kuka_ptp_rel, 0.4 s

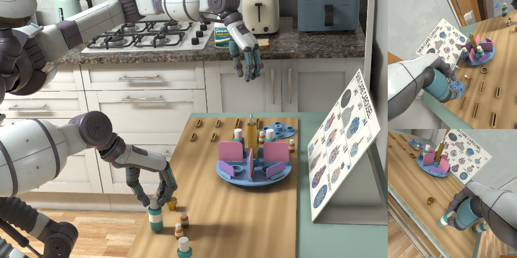R joints 127 79 -94 132 -114 57 -140, 620 -284 107, 3 2 -100, 94 34 3, 14, tips 22 40 153, 33 73 155, 9 75 155. L joints 139 60 -97 93 106 -59 -15, 807 307 217, 1 1 -100, -70 71 0, 28, tips 22 -34 154, 34 -82 155, 9 -82 155. Torso joints 327. Base. Camera 963 -1377 821, -18 89 -42, 98 16 -8

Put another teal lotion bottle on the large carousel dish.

R: PTP_REL {A1 0.91, A2 0.01, A3 0.49, A4 0.01, A5 1.30, A6 0.83, A7 -0.45}
R: GRIP(0.0)
R: SET_thumb({thumb_x 0.0, thumb_y 2.4, thumb_z -0.6})
R: SET_index({index_x -0.4, index_y -2.0, index_z -0.3})
R: SET_middle({middle_x -0.9, middle_y -2.0, middle_z -0.8})
L: GRIP(27.7)
